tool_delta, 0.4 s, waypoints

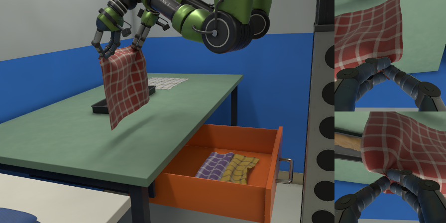R -124 105 1286, -49 87 2, 1 3 -100, 0, tips 0 -9 145, 12 4 147, -12 6 147. L -215 105 1064, -36 87 33, -68 0 -74, 0, tips 0 1 144, 12 -8 147, -12 -12 144. Base. Camera 1204, -1 28 96, 100 5 0

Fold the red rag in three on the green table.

R529508538500500501500t500521489i500483491m500482491 L534500539499500500500t500484490i500519491m500509496 B500500500
